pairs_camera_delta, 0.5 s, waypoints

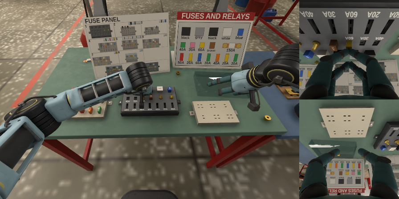R 295 -41 506, -1 14 99, -100 1 -1, 41, tips 18 -29 131, 19 29 131, -19 66 131, -19 -66 131. L -32 -43 624, -1 12 99, -100 1 -1, 0, tips 19 6 131, 19 -7 132, -19 -5 130, -19 5 131. Base. Head 0 52. Camera 542, 0 -62 -78

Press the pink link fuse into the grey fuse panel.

R: position x=+0 y=-1 z=+1 rotation rx=-0.1 ry=+0.0 rz=+0.0 thumb thumb_x=+0 thumb_y=-1 thumb_z=+0 index index_x=+0 index_y=+0 index_z=+0 middle middle_x=+0 middle_y=+0 middle_z=+0 ring ring_x=+0 ring_y=+0 ring_z=+0 | L: position x=+0 y=+9 z=+11 thumb thumb_x=+0 thumb_y=-29 thumb_z=-19 index index_x=+0 index_y=+41 index_z=-35 middle middle_x=+0 middle_y=+38 middle_z=-33 ring ring_x=+0 ring_y=-38 ring_z=-33 | base forward=+0 left=+0 turn_left=+0.0
